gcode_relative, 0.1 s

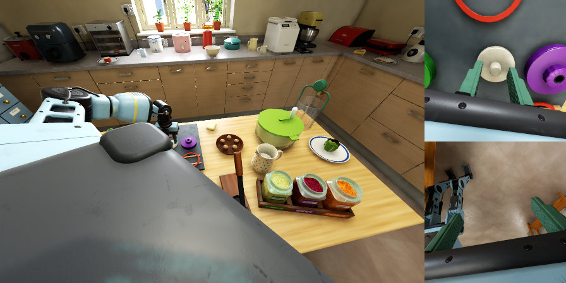R 285 -460 351, -23 0 -97, 0 -100 0, 110. L 362 599 46, 0 0 -100, 65 -76 0, 40. Base. Head 42 46. Camera 104 54 619, 52 46 -72, 67 -74 0

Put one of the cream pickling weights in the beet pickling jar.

T2 G91 G1 X-0.1 Y0.0 Z-2.6
